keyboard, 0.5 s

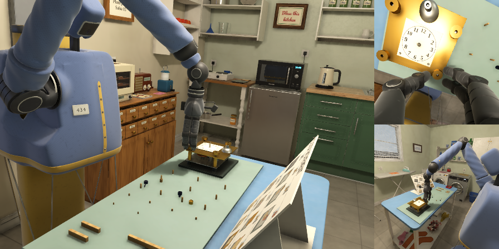R 44 366 1078, -1 100 0, -16 0 -99, 27, tips 0 -26 176, 15 24 178, -15 24 178. Base. Camera 472, 2 26 96, 100 -8 0

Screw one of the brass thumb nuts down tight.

> a2 f2 q53 x8 thumb 0 4 1 index 0 -5 0 middle 0 -4 1
